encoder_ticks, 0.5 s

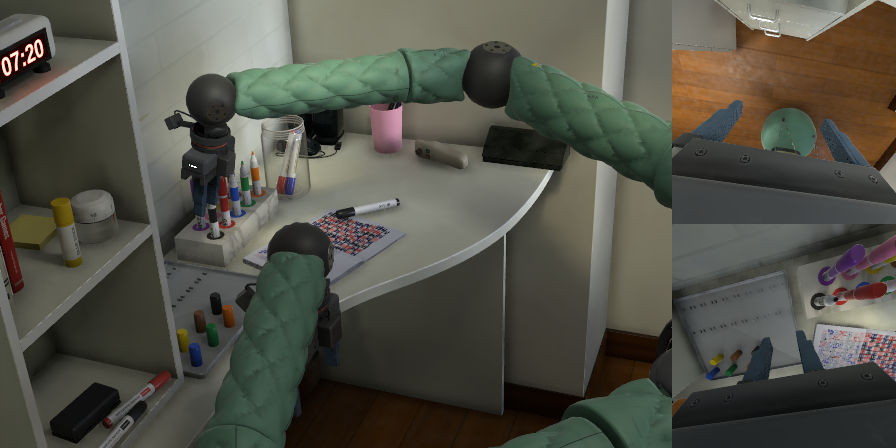R joints 99 28 -93 72 89 -84 40, 998 -140 916, 21 1 -98, 7 -100 0, 34. L joints 88 53 -80 126 94 -98 74, 613 188 865, 0 0 -100, 0 -100 0, 110. Torso joints 465. Base. Camera 9 1191 1768, 42 -77 -49, -89 -45 -7
3179,2365,986,2865,3065,1091,2506,34,3053,2647,1139,3482,3116,937,2884,110,465,0,0,2048

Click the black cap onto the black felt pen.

3155,2357,969,2986,3037,1122,2640,34,3055,2647,1139,3481,3118,936,2885,110,463,0,0,2048
